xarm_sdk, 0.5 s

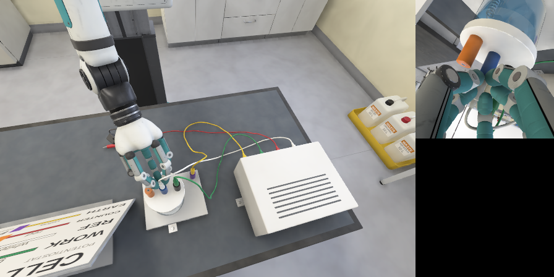R 686 84 997, 68 22 -70, -4 97 26, 15, tips 0 -15 147, 14 -5 147, 9 12 147, -10 14 147, -16 -5 147. Base. Camera 853 133 1444, -48 18 -86, 25 97 6
arm.set_servo_cartesian([685.7, 83.6, 997.3, 159.8, 41.7, 168.6])
arm.set_gripper_position(82)
arm.move_thumb(0.0, -14.8, 147.0)
arm.move_index(14.0, -4.7, 146.6)
arm.move_middle(8.6, 12.3, 146.9)
arm.move_ring(-9.8, 13.9, 147.3)
arm.move_little(-16.1, -5.0, 147.4)
base.move(0.0, 0.0, 0.0)

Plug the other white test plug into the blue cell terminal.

arm.set_servo_cartesian([685.0, 83.9, 991.6, 160.1, 41.2, 168.8])
arm.set_gripper_position(126)
arm.move_thumb(0.0, -22.1, 147.0)
arm.move_index(21.1, -6.7, 146.6)
arm.move_middle(12.6, 17.4, 146.9)
arm.move_ring(-16.8, -5.9, 136.3)
arm.move_little(-9.1, 13.2, 135.0)
